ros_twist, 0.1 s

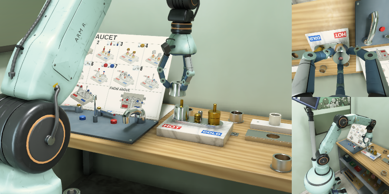R 520 -7 144, -1 1 -100, 49 87 0, 42, tips 0 -28 146, 26 15 146, -25 15 146. Base. Camera -411 -476 387, 82 51 -26, 53 -85 1

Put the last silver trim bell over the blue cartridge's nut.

twist: {linear: {x: 0.109, y: -0.250, z: -0.027}, angular: {x: -0.02, y: -0.03, z: 0.04}}
gripper: {position: 0.027}
thumb: {thumb_x: 0.000, thumb_y: 0.000, thumb_z: 0.000}
index: {index_x: 0.000, index_y: 0.000, index_z: 0.000}
middle: {middle_x: 0.000, middle_y: 0.000, middle_z: 0.000}
cmd_vel: {linear: {x: 0.000, y: 0.000}, angular: {z: 0.00}}
